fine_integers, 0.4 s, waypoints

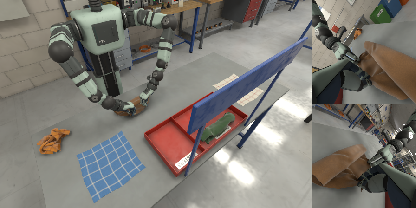R 472 -80 36, 4 7 -100, -10 99 7, 0, tips 12 40 104, 18 51 105, 4 50 105, -11 46 102. L 457 37 37, 5 -7 -100, -10 99 -7, 0, tips 12 -32 105, 18 -42 106, 4 -42 105, -11 -38 102. Base. Camera 1086 -309 770, -57 40 -72, 58 82 -1
47193,-7969,3619,-1600,30939,1073,0,1244,3962,10369,1810,5072,10496,379,5010,10515,-1053,4553,10248,45675,3677,3690,-1615,30913,-1100,0,1218,-3180,10496,1805,-4211,10551,432,-4233,10454,-1060,-3793,10230,0,0,0

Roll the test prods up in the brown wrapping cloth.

47260,-7981,4922,-1530,30845,966,60,1633,6435,8991,1693,3652,9946,405,4130,10146,-1051,4618,10257,45789,3649,4921,-1572,30885,-1205,0,1645,-6261,8925,1567,-2357,9624,425,-3497,10061,-1058,-3861,10228,-3,-5,0
